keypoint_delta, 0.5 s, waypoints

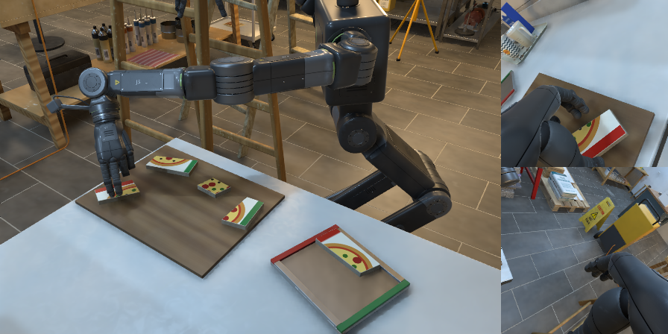R -132 334 1203, 0 100 0, -100 0 1, 96, tips 15 -12 123, 21 106 124, 4 106 125, -13 107 122, -28 104 102. L -320 606 808, 0 100 0, -35 0 94, 64, tips 15 -7 125, 23 -86 125, 7 -86 125, -10 -40 66, -22 -39 59. Base. Camera 654, 0 57 82, 100 0 0

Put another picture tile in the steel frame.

R500500500 L503514500498500505502500497t500500500i500500500m500500500r500500500l500500500 B500500500
